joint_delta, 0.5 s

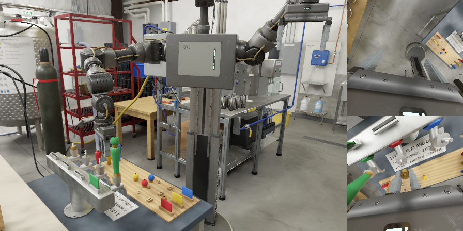R joints 83 31 -104 80 -72 -3 -4, 567 -280 245, 0 0 -100, -60 -80 0, 21. L joints -29 147 38 89 -84 47 125, 493 397 671, 0 0 -100, 0 -100 0, 110. Torso joints 916. Base. Camera 1350 267 655, -92 -30 -26, -31 95 1

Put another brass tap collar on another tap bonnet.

R521479460426525545368479 L501500500500500500499500 B500500500
